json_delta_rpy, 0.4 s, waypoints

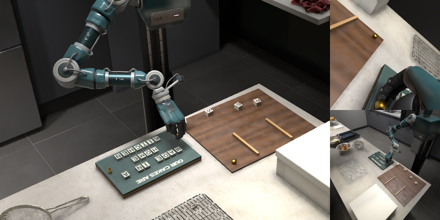R 409 -61 57, 1 1 -100, 96 28 1, 7, tips 15 34 124, 24 58 126, 6 56 125, -10 43 56, -22 42 51. Base. Camera 1938 -491 1268, -80 20 -57, 29 95 -7

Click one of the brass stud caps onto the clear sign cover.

{"arm": {"position": {"x": 0.1, "y": -0.5, "z": 11.7}, "rotation": {"roll": -0.1, "pitch": 0.0, "yaw": 0.0}, "grip": 0.00, "thumb": {"thumb_x": 3.7, "thumb_y": 20.7, "thumb_z": -7.8}, "index": {"index_x": -3.2, "index_y": -15.2, "index_z": -6.1}, "middle": {"middle_x": -0.2, "middle_y": -6.3, "middle_z": -2.9}, "ring": {"ring_x": -0.1, "ring_y": 0.3, "ring_z": -0.1}, "little": {"little_x": 0.4, "little_y": 0.0, "little_z": -0.1}}, "base": {"forward": 0.0, "left": -0.1, "turn_left": 0.0}}
